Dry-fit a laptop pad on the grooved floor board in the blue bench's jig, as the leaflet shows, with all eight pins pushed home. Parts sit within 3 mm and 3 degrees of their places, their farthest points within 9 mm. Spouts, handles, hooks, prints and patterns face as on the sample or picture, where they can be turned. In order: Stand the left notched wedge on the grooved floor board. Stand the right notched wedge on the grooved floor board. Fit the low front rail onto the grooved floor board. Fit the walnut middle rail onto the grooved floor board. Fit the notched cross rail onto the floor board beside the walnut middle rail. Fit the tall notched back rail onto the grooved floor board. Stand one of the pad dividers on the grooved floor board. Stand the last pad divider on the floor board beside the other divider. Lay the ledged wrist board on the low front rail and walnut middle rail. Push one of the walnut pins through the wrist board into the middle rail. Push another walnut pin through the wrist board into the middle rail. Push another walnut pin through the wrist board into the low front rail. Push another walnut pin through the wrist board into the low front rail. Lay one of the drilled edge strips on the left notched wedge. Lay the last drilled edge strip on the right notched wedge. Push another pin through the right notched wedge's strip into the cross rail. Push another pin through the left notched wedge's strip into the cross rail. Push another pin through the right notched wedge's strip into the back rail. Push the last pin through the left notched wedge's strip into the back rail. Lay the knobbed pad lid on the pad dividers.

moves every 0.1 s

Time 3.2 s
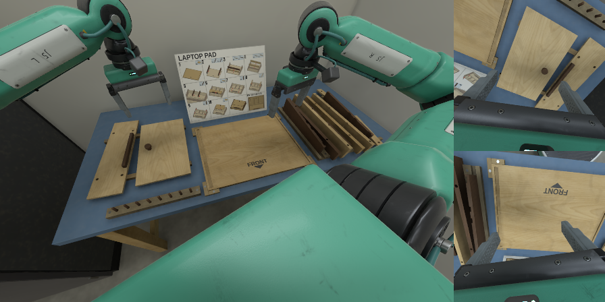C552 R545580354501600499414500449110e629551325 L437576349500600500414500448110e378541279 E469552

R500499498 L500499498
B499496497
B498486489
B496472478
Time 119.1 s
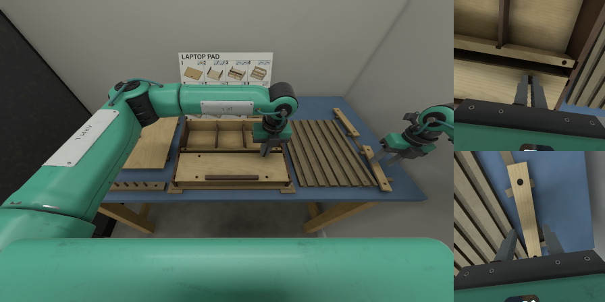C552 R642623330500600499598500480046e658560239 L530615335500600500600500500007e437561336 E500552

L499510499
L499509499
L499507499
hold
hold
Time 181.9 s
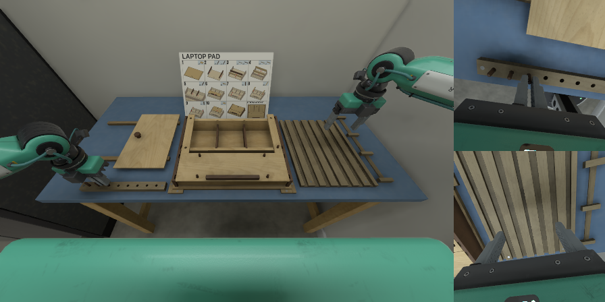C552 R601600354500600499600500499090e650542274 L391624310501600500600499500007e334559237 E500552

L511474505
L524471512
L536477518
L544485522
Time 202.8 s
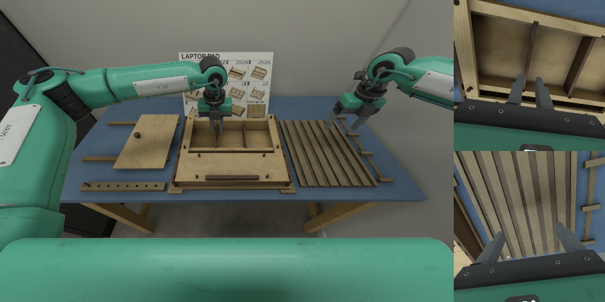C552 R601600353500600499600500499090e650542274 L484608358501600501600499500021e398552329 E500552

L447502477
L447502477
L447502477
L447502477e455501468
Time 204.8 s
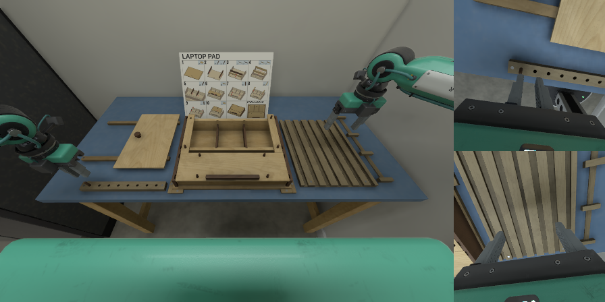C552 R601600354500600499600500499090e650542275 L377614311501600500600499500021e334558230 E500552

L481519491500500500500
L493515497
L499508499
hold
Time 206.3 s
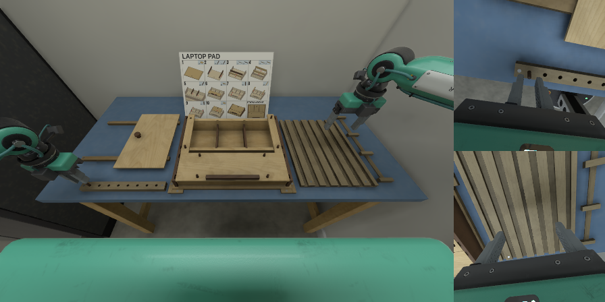C552 R601600354500600499600500499090e650542274 L374621310501600500600499500021e334559226 E500552

L501511499
L501509499
L500505499
hold
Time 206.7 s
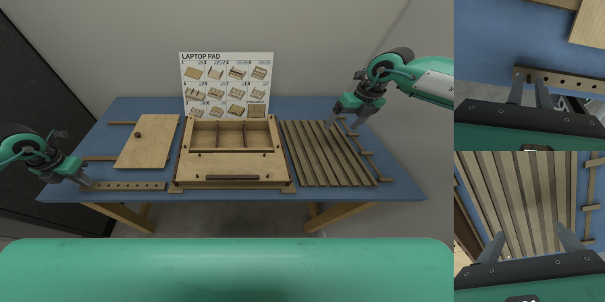C552 R601600354500600499600500499090e650542274 L374625310501600500600499500021e334559226 E500552

hold
L500500499500500500479
hold
hold
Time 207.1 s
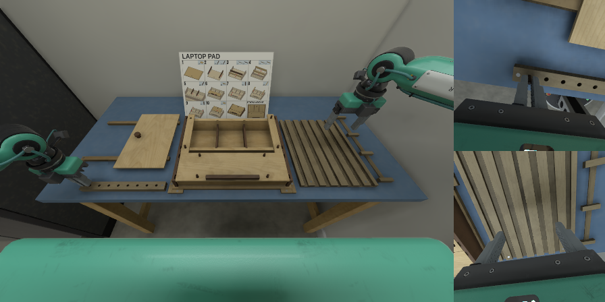C552 R601600354500600499600500499090e650542274 L374625310501600500600499500007e334559226 E500552

hold
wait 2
L500490499
L502480501
L511473508
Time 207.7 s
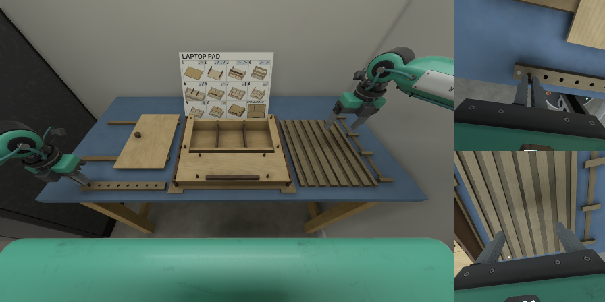C552 R601600354500600499600500499090e650542274 L374621310501600500600499500007e334559226 E500552

L522472518
L531478528
L537486533
L541490535
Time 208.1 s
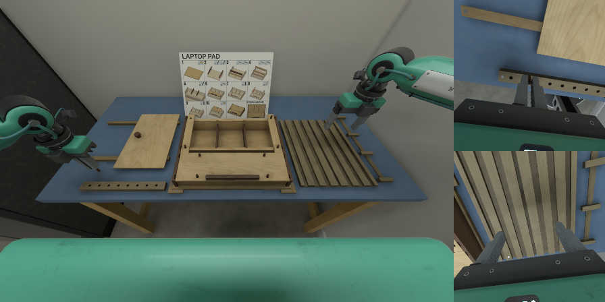C552 R601600354500600499600500499090e650542274 L386612321501600500600499500007e334558244 E500552

Re500500500 L541491535e509494560
L540491534
L540490535
L541490535
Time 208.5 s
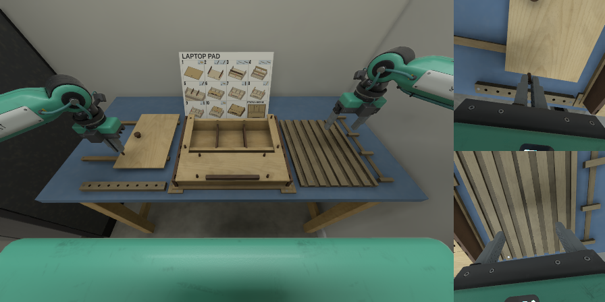C552 R601600354500600499600500499090e650542274 L401609334501600500600499500007e340556269 E500552

L540490535
L540490535
L540491534
L540491534e532491546
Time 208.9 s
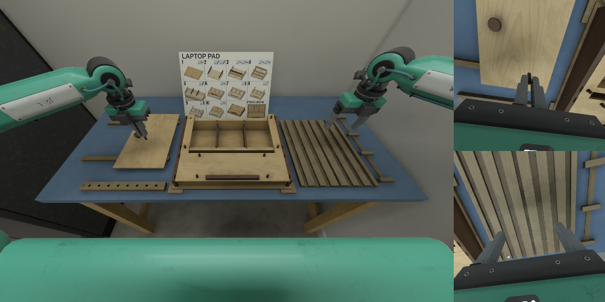C552 R601600353500600499600500499090e650542274 L421605352501600499600499500007e351554291 E500552

L540491534
L540490535
L540490535
L540490534
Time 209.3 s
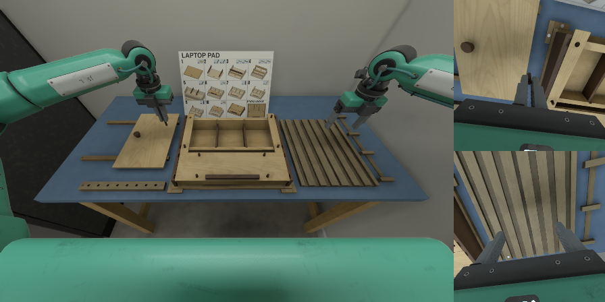C552 R601599353500600499600500499090e650541274 L438600367501600499600499500007e366549308 E500552

L539491534
L536492531
L531495527
L520502517
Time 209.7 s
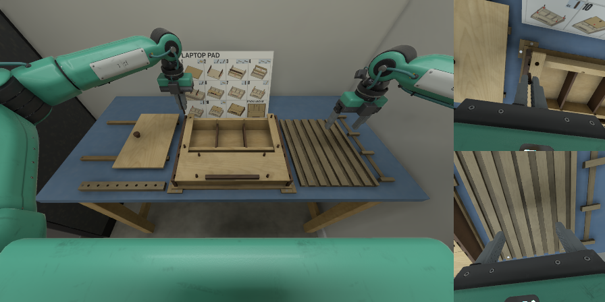C552 R601599353500600499600500499090e650541273 L453597381500600500600500500007e382548321 E500552

L508509507
L500509501
L498505499
L499502499
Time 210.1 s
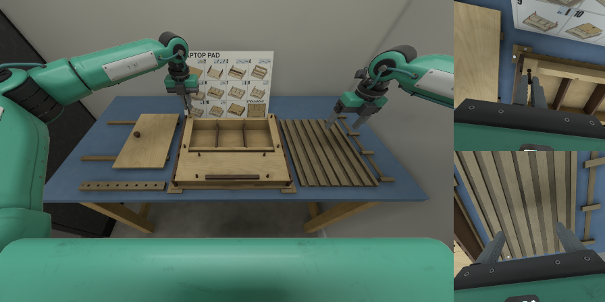C552 R601599353500600499600500499090e650541273 L456600383501600500600499500007e385549322 E500552

hold
hold
hold
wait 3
L498499498
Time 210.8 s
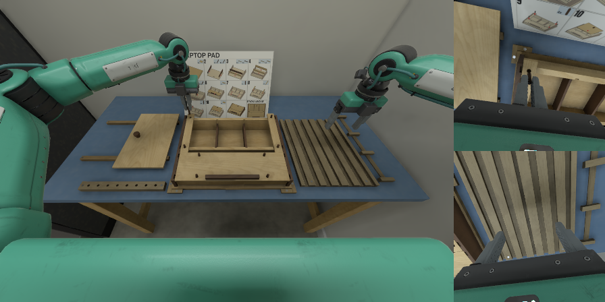C552 R601599353500600499600500499090e650541273 L456601383501600500600499500007e385549322 E500552

hold
L498499499
hold
hold
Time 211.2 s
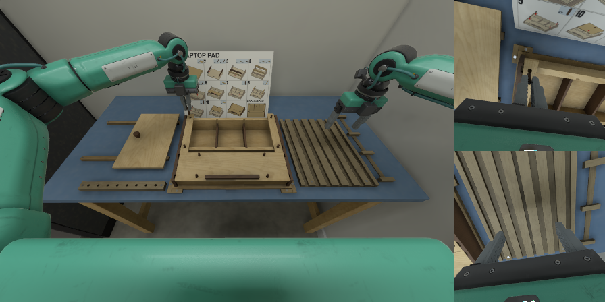C552 R601599353500600499600500499090e650541273 L455601383501600500600499500007e385550322 E500552

L500505499
L500510499
L500510499
L499507499
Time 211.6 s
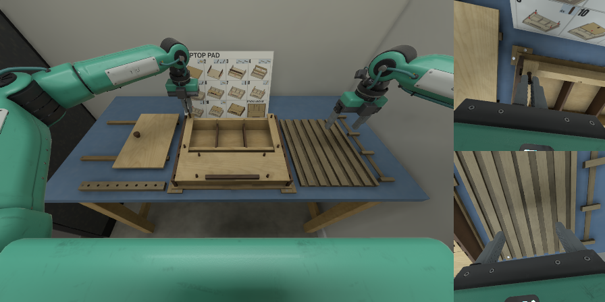C552 R601599353500600499600500499090e650541273 L456605383501600500600499500007e385551322 E500552

L499506499
L499506499
L499506499
L499508499
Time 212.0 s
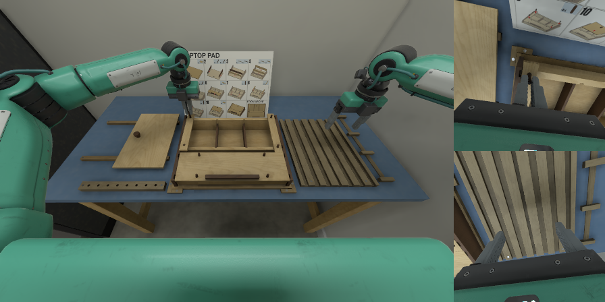C552 R601599353500600499600500499090e650542274 L456606383501600500600499500007e385552323 E500552

L499509499
L499509499499500500500
hold
hold
L499504499
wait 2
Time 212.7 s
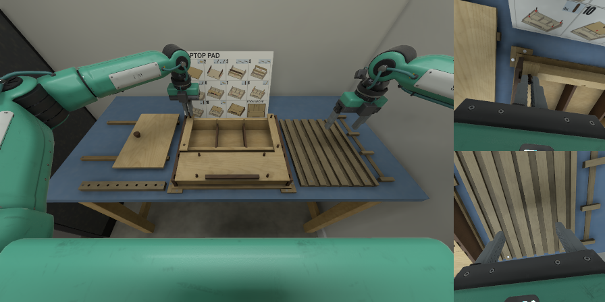C552 R601599353500600499600500499090e650542274 L456608384501600500600499500007e385553323 E500552

L498508499
L498511499
L499512499
L499510499
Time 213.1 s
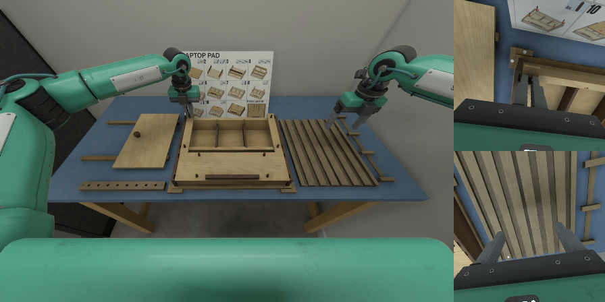C552 R601599353500600499600500499090e650541274 L456611383501600500600499500007e385554323 E500552

L499508499
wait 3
L499503499
L498501499500500499510
hold
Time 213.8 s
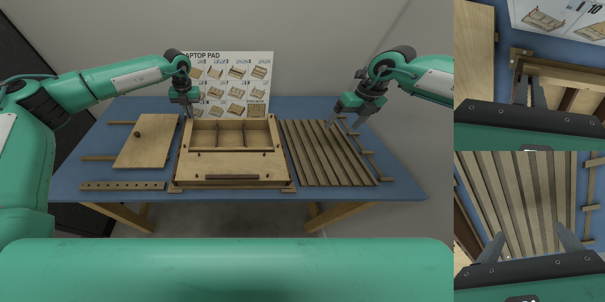C552 R601599353500600499600500499090e650541274 L455611383501600500600499500012e384555323 E500552

L499500499500500500500
hold
L499498499
L498492498
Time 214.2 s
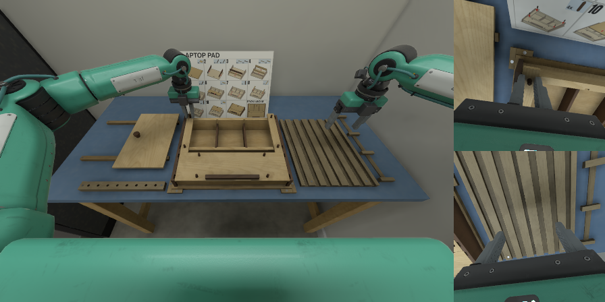C552 R601599353500600499600500499090e650541273 L455611383501600500600499500017e384555322 E500552

L494486497500500500527
L480487494
L464493491e475495484
L453501488
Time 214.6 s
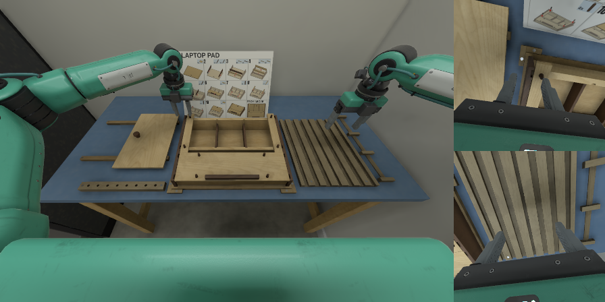C552 R601600353500600499600500499090e649541273 L447607381501600500600499500044e378552318 E500552

L451506487
L451508487500500500500
L452508487
L452508487
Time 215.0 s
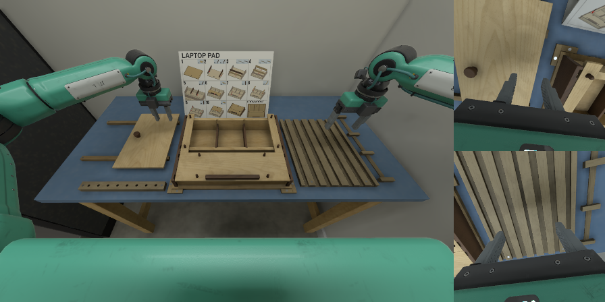C552 R601599353500600499600500499090e650542274 L430610377501600500600499500044e364554307 E500552

L451507487
L451507487e475502471
L453507487e478501472
L458509489e483502477
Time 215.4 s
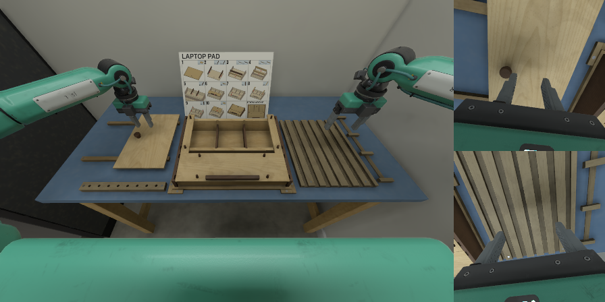C552 R601600353500600499600500499090e650542274 L407615371501600500600499500044e353556294 E500552

L465510491
L479510494
L491510497
L498506499
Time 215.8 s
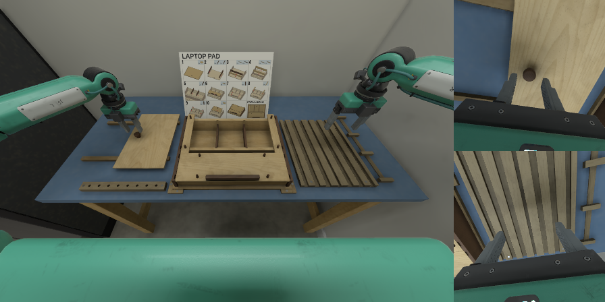C552 R601600353500600499600500499090e650542274 L397619368501600500600499500044e349558288 E500552

hold
hold
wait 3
L501499499
L502499499
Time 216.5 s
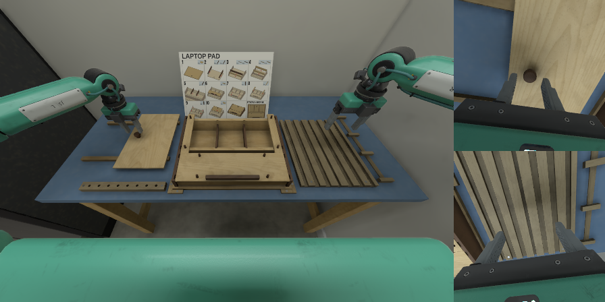C552 R601600353500600499600500499090e650542274 L397620368501600500600499500044e349558288 E500552

L501499499
hold
hold
L500504499
L500509499
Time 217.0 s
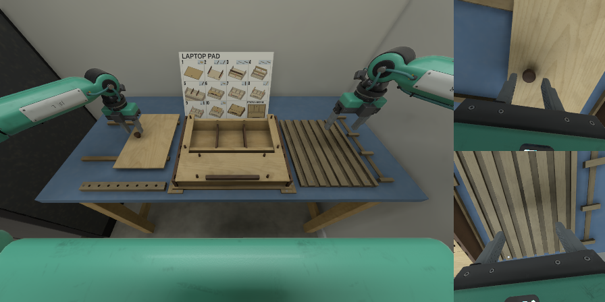C552 R601600353500600499600500499090e650542274 L397620368501600500600499500044e349558289 E500552

L500514500
L500515500
L500513499
L500508499
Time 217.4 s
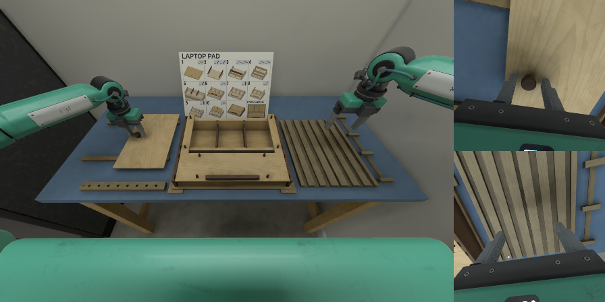C552 R601600353500600499600500499090e650542274 L397627368501600500600499500044e349561289 E500552

L500504499
hold
L500499499
L500499499500500500460
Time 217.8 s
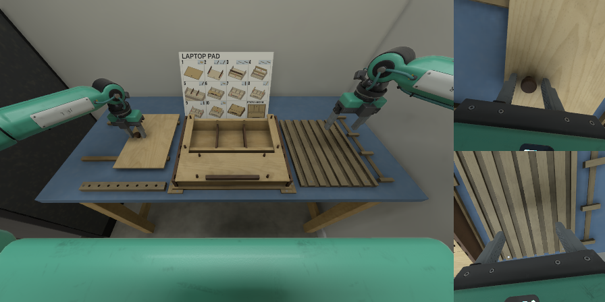C552 R601600353500600499600500499090e650542274 L397628369501600500600499500044e349561289 E500552

L500499499500500500460
L500499499501500500460
L500499499501500500475
hold
hold
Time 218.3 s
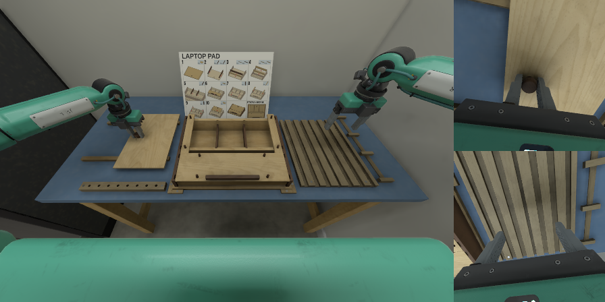C552 R601600353500600499600500499090e650542274 L397628368501600500600499500025e349561289 E500552

L500489499
L500478499
L503461499500501500500
L507450499500503499500
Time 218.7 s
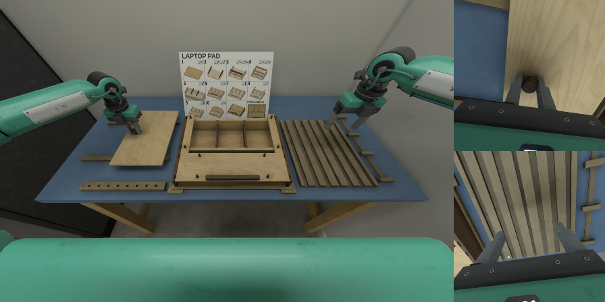C552 R601600353500600499600500499090e650542274 L397620368500600500600500500025e349559289 E500552

L519450500501508499500e507482510
L531460501501513500500
L540476502501517500500
L543490502501519500500
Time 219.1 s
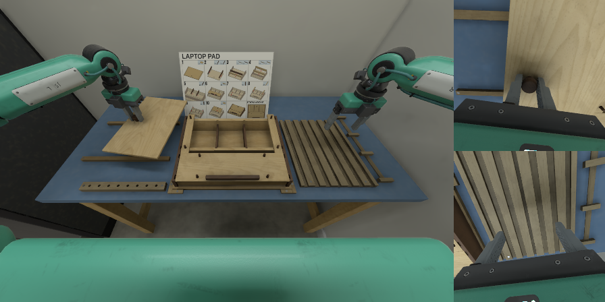C552 R601600353500600499600500499090e650542274 L409603369500600501598500482025e353553294 E500552

L544497502501519499500
L545498502501519499500
L545499502501519500500
L544499502501519500500
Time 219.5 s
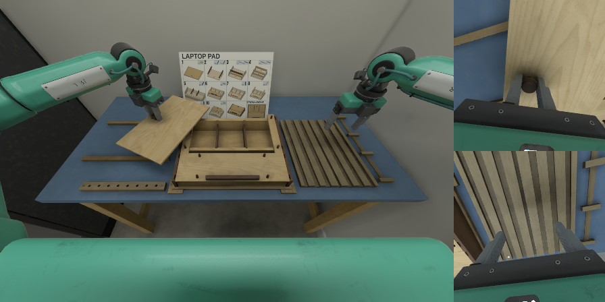C552 R601600353500600499600500499090e650542274 L428603371500600503589501454025e362552304 E500552

L544499502501519499500e524497523
L544499502501519499500
L544499501501519500500
L544499501501519500500
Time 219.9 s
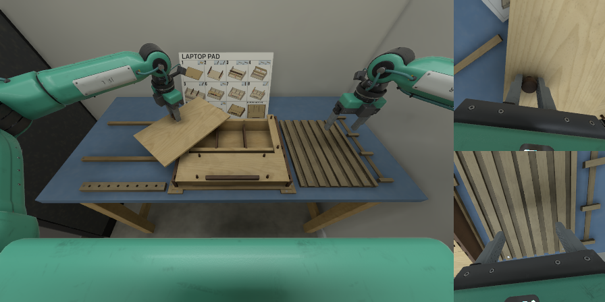C552 R601601353500600499600500499090e650542274 L447604372500600504572503431025e372552314 E500552

L544498502501519500500
L544498502501519500500
L544499502501518501500
L544499501501519501500
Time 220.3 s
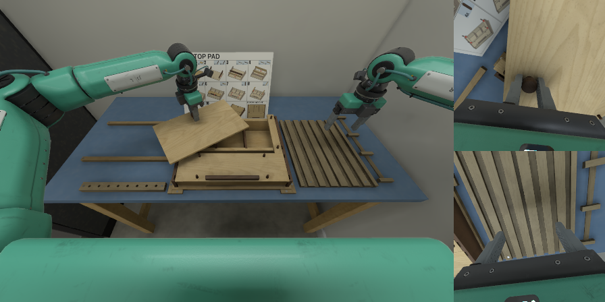C552 R601601353500600499600500499090e650542273 L466604373500600506550505414025e386552323 E500552

L544499501501519500500
L543499501501519500500
L543499502501519501500e537499514
L543499502501518501500e540496513
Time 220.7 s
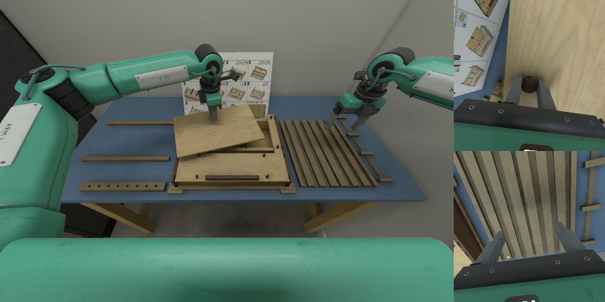C552 R601601353500600499600500499090e650542273 L485605375500600508523508403025e401551330 E500552

L540499501501517501500
L535501500500515501500
L522505500500510500500
L509509500500505500500
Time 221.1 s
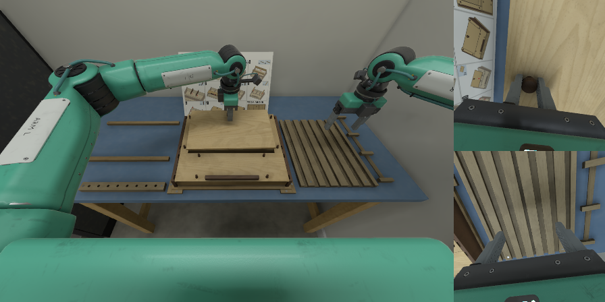C552 R600600353500600499600500499090e649542273 L500606376500600509501509400025e414551333 E500552

L501506499
hold
hold
hold
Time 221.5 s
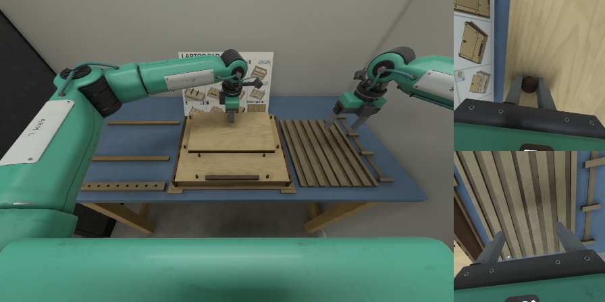C552 R600600353500600499600500499090e649542273 L500608376500600509500509400025e415552333 E500552

hold
hold
L497498499
hold
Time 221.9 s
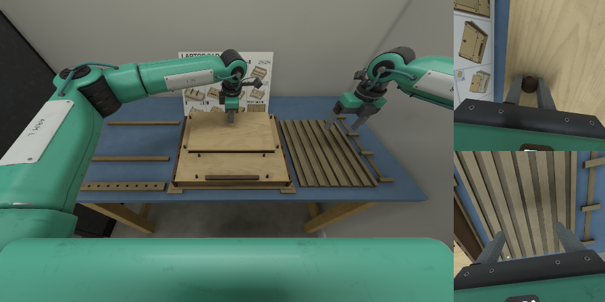C552 R600600353500600499600500499090e649542273 L500608376500600509500509400025e415552333 E500552

hold
hold
L499500498499500500500
L499503498498500500500
L499504499
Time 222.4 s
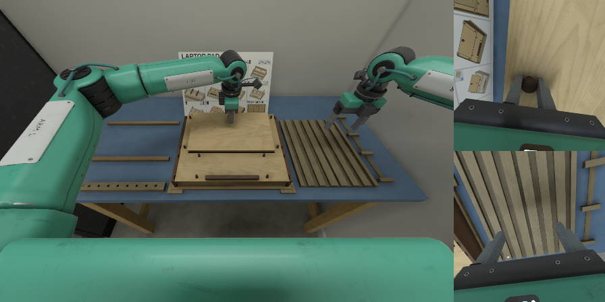C552 R600600353500600499600500499090e649542273 L500609376500600508500508400025e415553333 E500552

L499503499
L499503498
L499503498
L499504499
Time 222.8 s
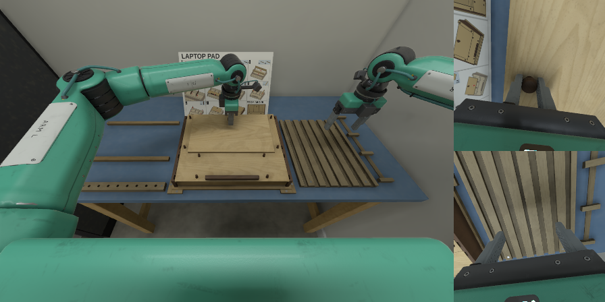C552 R600600353500600499600500499090e649542273 L500611376500600508500508400025e415554333 E500552

L499504499
L499502499499500499500
hold
hold
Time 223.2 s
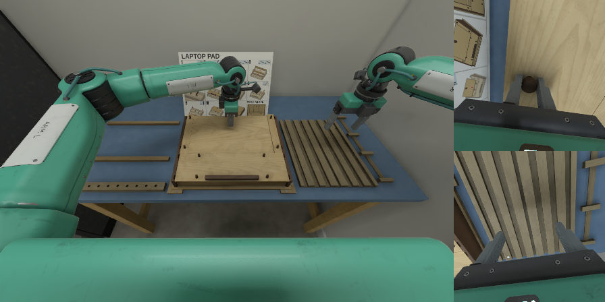C552 R600600353500600499600500499090e649542273 L500613376501600507500507400025e415555333 E500552

hold
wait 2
L499499498500500500510
hold
hold
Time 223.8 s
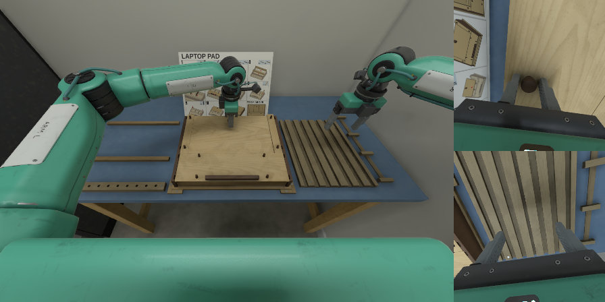C552 R600600353500600499600500499090e649542274 L500613376501600508500508400035e415555333 E500552

hold
L499495499
L499485499
L494472497500500500540
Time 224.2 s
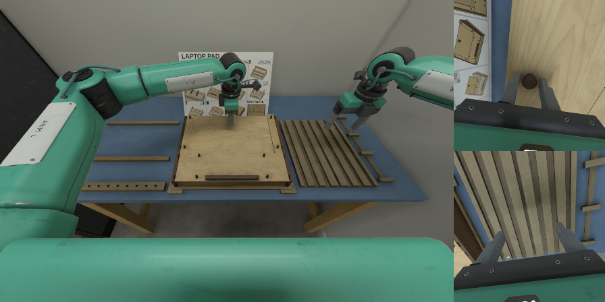C552 R600600353500600499600500499090e649542273 L500609376501600507500507400036e415554333 E500552

L485460495500500500540
L471461491499500500540
L457473486498500500523
L448484484498500500500
